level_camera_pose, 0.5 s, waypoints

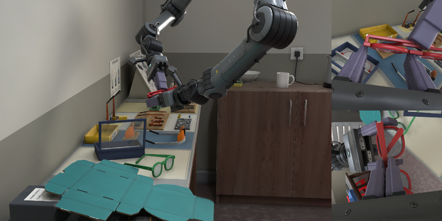R -14 278 1642, 19 62 -76, -38 76 52, 7. L -30 316 1602, -62 28 74, 75 -8 66, 62. Base. Camera 1319, 0 21 98, 100 0 0
R497570661519562424462576552007 L492579651438528574575492566062 B500500500

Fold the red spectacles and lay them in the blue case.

R482578664503576435460560569004 L500590631438542566570491571062
